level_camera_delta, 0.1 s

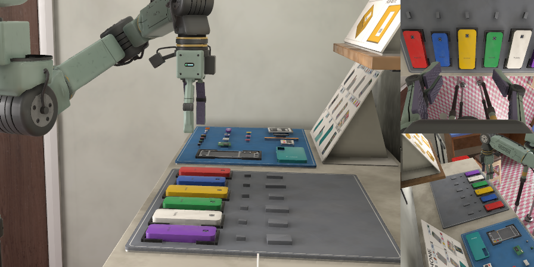R -16 208 1209, 0 100 0, -11 0 -99, 90. Base. Camera 369, 0 19 98, 100 -1 0

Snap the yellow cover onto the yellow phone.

done
